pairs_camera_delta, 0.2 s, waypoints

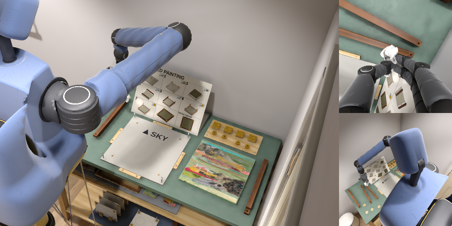R -264 -124 2168, -5 71 70, 18 -68 71, 0, tips 0 -10 177, 15 4 179, -15 5 179. Base. Camera 1571, 5 -72 -70

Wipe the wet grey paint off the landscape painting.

position x=+51 y=+33 z=-30 rotation rx=-0.6 ry=+1.5 rz=+1.3 thumb thumb_x=+0 thumb_y=+21 thumb_z=-11 index index_x=+0 index_y=-16 index_z=-8 middle middle_x=+0 middle_y=-17 middle_z=-9 | base forward=+0 left=+0 turn_left=+0.0
